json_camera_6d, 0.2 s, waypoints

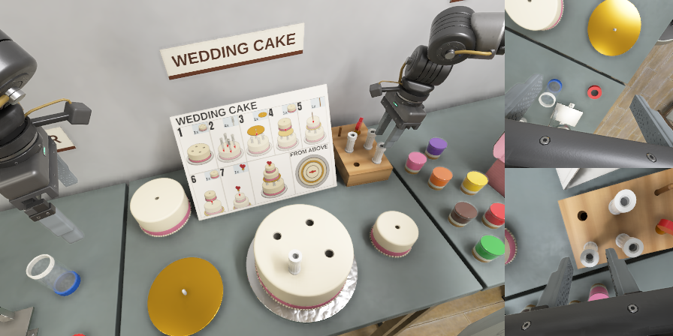R 357 -83 774, -12 67 73, -13 -74 66, 42. L -285 57 448, 8 66 75, 45 64 -62, 110. Base. Camera 704, -8 -66 -75
{"right": {"position": [0.357, -0.083, 0.774], "rotation": [-0.984, 0.015, -0.179, -0.131, -0.743, 0.656], "gripper": 0.042}, "left": {"position": [-0.285, 0.057, 0.448], "rotation": [0.888, -0.388, 0.246, 0.452, 0.643, -0.618], "gripper": 0.110}, "base": [0.000, 0.000, 0.000]}

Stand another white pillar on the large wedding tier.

{"right": {"position": [0.358, -0.072, 0.787], "rotation": [-0.984, 0.015, -0.179, -0.131, -0.742, 0.657], "gripper": 0.042}, "left": {"position": [-0.286, 0.057, 0.448], "rotation": [0.888, -0.388, 0.246, 0.452, 0.643, -0.618], "gripper": 0.110}, "base": [0.000, 0.000, 0.000]}
